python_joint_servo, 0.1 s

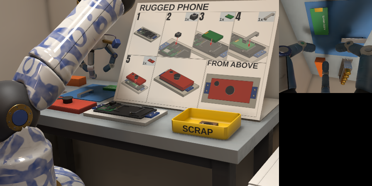R joints -148 -54 -104 79 -55 73 -93, 628 93 56, 20 9 -98, -69 72 -7, 51, tips 0 -34 135, 29 16 134, -29 17 134. Torso joints 404. Camera -543 -471 329, 91 33 -26, 32 -94 -6
arm.servo_j([-2.576, -0.938, -1.819, 1.379, -0.961, 1.278, -1.626])
arm.gripper.move(0.051)
arm.move_thumb(0.000, -0.034, 0.135)
arm.move_index(0.029, 0.016, 0.134)
arm.move_middle(-0.029, 0.017, 0.134)
torso.move(0.404)

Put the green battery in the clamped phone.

arm.servo_j([-2.716, -1.047, -1.887, 1.136, -0.963, 1.453, -1.795])
arm.move_thumb(0.000, -0.033, 0.134)
arm.move_middle(-0.028, 0.017, 0.134)
